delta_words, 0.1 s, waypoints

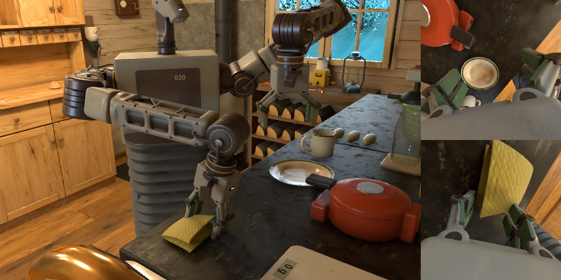R -20 455 726, -22 96 17, -76 -28 59, 67. L 187 277 879, 0 100 0, -99 0 -12, 112. Camera 1383, -1 34 94, 100 3 0

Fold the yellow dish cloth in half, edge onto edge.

R up 1 away 1 close 1 L right 0 tipaway 0
